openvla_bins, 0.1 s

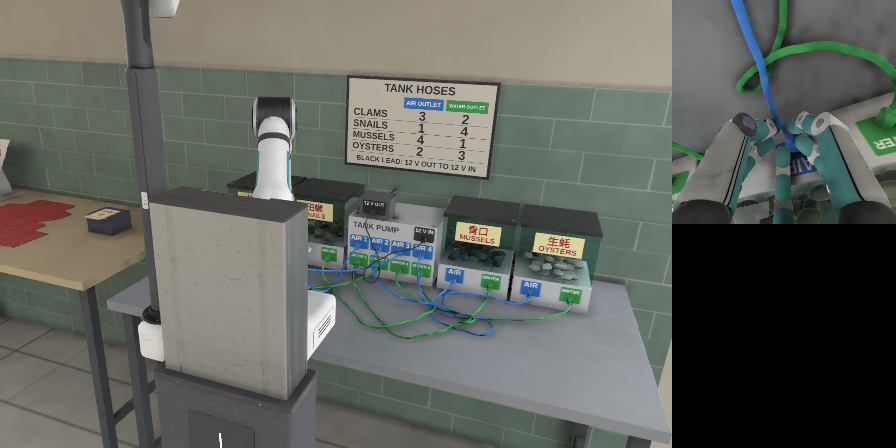R -135 105 1782, 14 71 69, 6 -71 71, 25, tips 0 -19 147, 20 -7 147, 13 17 148, -13 16 147, -19 -6 147. Base. Camera 751, 2 -94 -34

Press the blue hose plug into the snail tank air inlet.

128 128 128 128 128 128 42 128 128 128 128 128 128 130 131 128 128 128 128 128 128 128 128 128 128
